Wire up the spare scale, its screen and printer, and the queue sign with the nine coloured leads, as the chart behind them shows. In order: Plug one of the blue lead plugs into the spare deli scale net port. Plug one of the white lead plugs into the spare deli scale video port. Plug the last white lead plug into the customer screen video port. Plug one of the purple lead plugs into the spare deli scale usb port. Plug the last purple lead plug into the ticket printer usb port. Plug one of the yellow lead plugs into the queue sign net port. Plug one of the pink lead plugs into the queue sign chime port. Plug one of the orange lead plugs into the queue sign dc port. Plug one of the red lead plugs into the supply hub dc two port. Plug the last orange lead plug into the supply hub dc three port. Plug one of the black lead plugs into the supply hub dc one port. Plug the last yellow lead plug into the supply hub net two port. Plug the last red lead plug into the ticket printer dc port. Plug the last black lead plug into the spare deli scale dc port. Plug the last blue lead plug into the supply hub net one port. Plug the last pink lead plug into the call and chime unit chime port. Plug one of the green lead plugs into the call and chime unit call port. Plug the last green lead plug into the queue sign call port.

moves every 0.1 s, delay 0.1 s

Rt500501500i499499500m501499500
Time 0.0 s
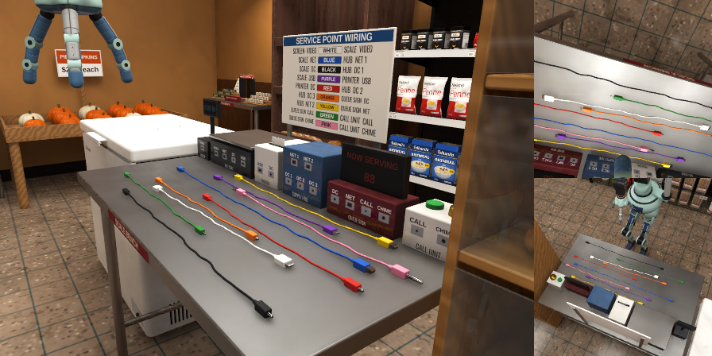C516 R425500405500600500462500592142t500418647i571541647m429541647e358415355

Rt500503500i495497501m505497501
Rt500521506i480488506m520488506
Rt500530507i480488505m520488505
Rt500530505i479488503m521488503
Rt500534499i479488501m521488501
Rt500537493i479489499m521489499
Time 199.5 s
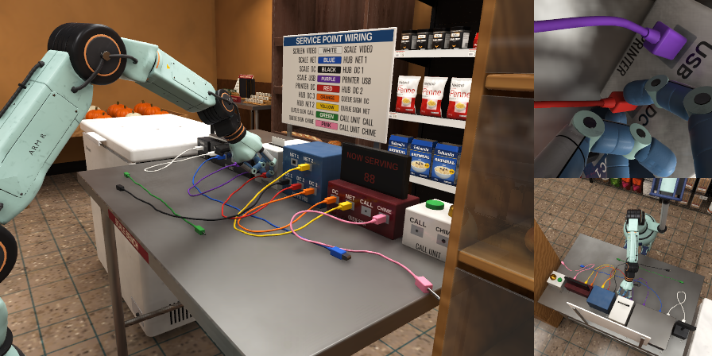C516 R496571523550578536564438545024t500528601i515503640m484502640e418493433

Rt500500501i507506503m494506502
Rt500500502i501505505m499505505
Ri496502504m504502504
Ri496501503m504501503
Ri498501502m502501502
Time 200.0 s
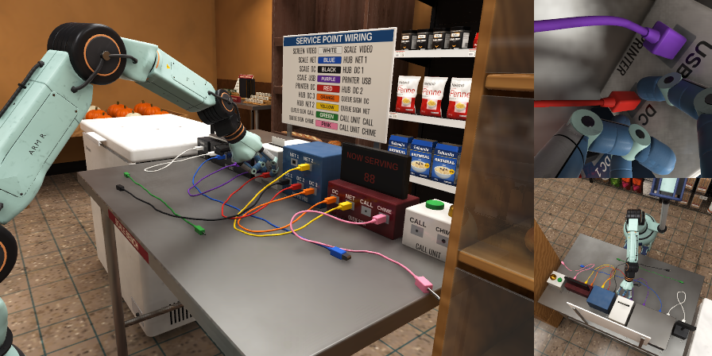C516 R496571523550578536564438545032t500529602i519509644m481509644e417493433

hold
Ri500501501m500501501
Ri499501501m500501501
R498499499i499501502m501501502
R488494494500498501500m501502502
R477488489500495501500m501501500
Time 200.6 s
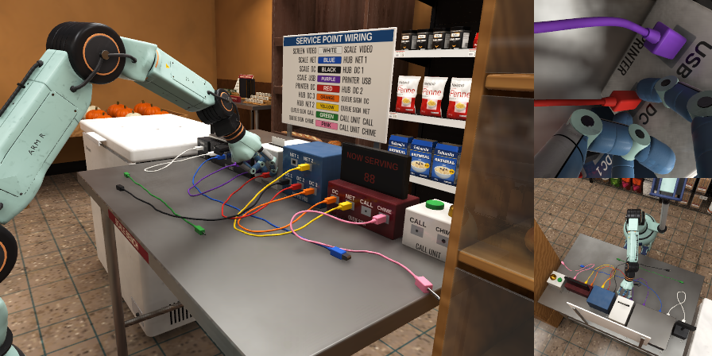C516 R495571522550579536564438546031t500528602i518511647m482511647e417492433

R469487488500490500500i500500499m500500499
R465491489499484500500
R464493492499482500500m499499500
R464492495500482501500
R463491497500481501500
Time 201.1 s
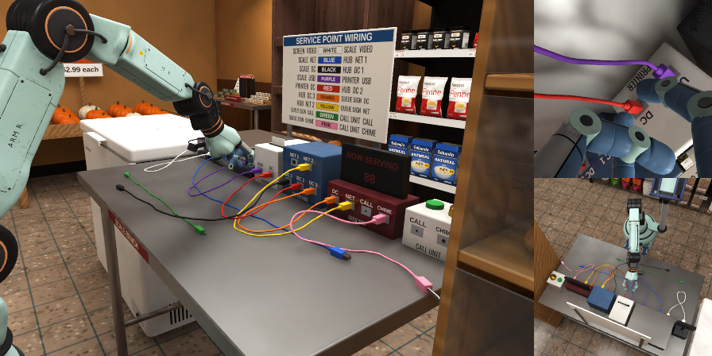C516 R477565517540579547550438560031t500529602i518511647m482511647e409483422

R463491498499481501500
R464492499499481501500
R463493500499481501500
R463495500500481500500
R463497499500481500500
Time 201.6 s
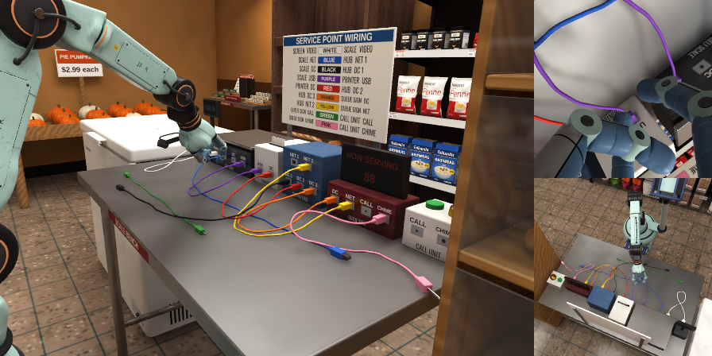C516 R456561516520579557526439575031t500529602i518511647m481510647e402478412

R462498499499481501500
R462500500499481501500
R462500500499480501500
R462500500500480501500
R462500500500481501500
